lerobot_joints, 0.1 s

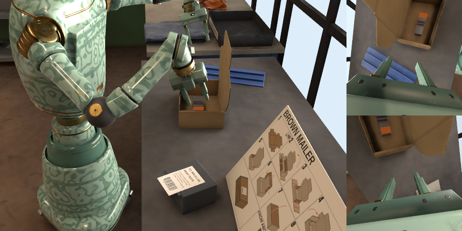R joints 64 26 -31 98 104 -136 -9, 583 -183 186, 30 23 -93, 93 15 34, 50. L joints 84 59 -61 115 114 -101 7, 514 235 218, 32 -26 -91, -93 -24 -26, 64. Torso joints 280. Base. Camera 736 -1193 794, -19 81 -55, 97 23 0
{"right_j1.pos": 64.0, "right_j2.pos": 26.4, "right_j3.pos": -30.8, "right_j4.pos": 97.5, "right_j5.pos": 104.5, "right_j6.pos": -135.9, "right_j7.pos": -9.5, "right_grip.pos": 45, "left_j1.pos": 84.3, "left_j2.pos": 58.6, "left_j3.pos": -61.3, "left_j4.pos": 114.9, "left_j5.pos": 114.0, "left_j6.pos": -101.0, "left_j7.pos": 6.8, "left_grip.pos": 58, "t1.pos": 280.0, "forward.pos": 0.0, "left.pos": 0.0, "turn_left.pos": 0.0}

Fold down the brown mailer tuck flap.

{"right_j1.pos": 64.0, "right_j2.pos": 26.4, "right_j3.pos": -30.8, "right_j4.pos": 97.5, "right_j5.pos": 104.5, "right_j6.pos": -135.9, "right_j7.pos": -9.6, "right_grip.pos": 45, "left_j1.pos": 86.6, "left_j2.pos": 54.0, "left_j3.pos": -56.1, "left_j4.pos": 98.8, "left_j5.pos": 127.7, "left_j6.pos": -99.4, "left_j7.pos": -6.1, "left_grip.pos": 58, "t1.pos": 280.0, "forward.pos": -0.1, "left.pos": 0.0, "turn_left.pos": 0.0}
